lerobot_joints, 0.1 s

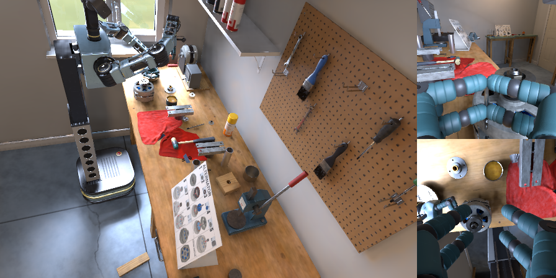R joints 113 10 -92 71 111 -99 164, 490 -3 387, 0 0 -100, -21 -98 0, 34, tips 19 -25 131, 19 25 131, -19 24 131, -19 -25 131. L joints 66 44 -109 69 1 82 140, 409 109 155, -34 -94 0, -94 34 -1, 0, tips 19 7 108, 19 -7 108, -19 -6 108, -19 6 108. Torso joints 858. Base. Camera -85 -1413 1281, 41 55 -72, 89 -42 19
{"right_j1.pos": 112.7, "right_j2.pos": 10.2, "right_j3.pos": -91.9, "right_j4.pos": 71.2, "right_j5.pos": 110.6, "right_j6.pos": -99.0, "right_j7.pos": 164.2, "right_grip.pos": 31, "right_thumb_x.pos": 18.9, "right_thumb_y.pos": -25.4, "right_thumb_z.pos": 131.4, "right_index_x.pos": 18.6, "right_index_y.pos": 25.3, "right_index_z.pos": 131.2, "right_middle_x.pos": -18.6, "right_middle_y.pos": 24.3, "right_middle_z.pos": 130.6, "right_ring_x.pos": -18.6, "right_ring_y.pos": -24.8, "right_ring_z.pos": 131.0, "left_j1.pos": 66.1, "left_j2.pos": 44.2, "left_j3.pos": -108.7, "left_j4.pos": 69.2, "left_j5.pos": 0.6, "left_j6.pos": 82.2, "left_j7.pos": 140.2, "left_grip.pos": 0, "left_thumb_x.pos": 18.6, "left_thumb_y.pos": 7.1, "left_thumb_z.pos": 108.3, "left_index_x.pos": 18.6, "left_index_y.pos": -6.9, "left_index_z.pos": 108.3, "left_middle_x.pos": -18.6, "left_middle_y.pos": -5.8, "left_middle_z.pos": 107.7, "left_ring_x.pos": -18.6, "left_ring_y.pos": 5.8, "left_ring_z.pos": 107.8, "t1.pos": 857.8, "forward.pos": 0.0, "left.pos": 0.0, "turn_left.pos": 0.0}

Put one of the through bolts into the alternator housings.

{"right_j1.pos": 112.7, "right_j2.pos": 10.3, "right_j3.pos": -91.9, "right_j4.pos": 71.3, "right_j5.pos": 110.6, "right_j6.pos": -98.9, "right_j7.pos": 164.3, "right_grip.pos": 31, "right_thumb_x.pos": 18.7, "right_thumb_y.pos": -25.8, "right_thumb_z.pos": 131.6, "right_index_x.pos": 18.6, "right_index_y.pos": 25.8, "right_index_z.pos": 130.9, "right_middle_x.pos": -18.6, "right_middle_y.pos": 24.2, "right_middle_z.pos": 130.6, "right_ring_x.pos": -18.6, "right_ring_y.pos": -25.2, "right_ring_z.pos": 131.1, "left_j1.pos": 66.2, "left_j2.pos": 43.5, "left_j3.pos": -108.8, "left_j4.pos": 68.2, "left_j5.pos": 0.3, "left_j6.pos": 83.4, "left_j7.pos": 140.3, "left_grip.pos": 0, "left_thumb_x.pos": 18.6, "left_thumb_y.pos": 0.0, "left_thumb_z.pos": 102.2, "left_index_x.pos": 18.6, "left_index_y.pos": 4.2, "left_index_z.pos": 98.4, "left_middle_x.pos": -18.6, "left_middle_y.pos": 4.2, "left_middle_z.pos": 98.7, "left_ring_x.pos": -18.6, "left_ring_y.pos": -4.3, "left_ring_z.pos": 98.8, "t1.pos": 857.8, "forward.pos": 0.1, "left.pos": 0.1, "turn_left.pos": 0.0}
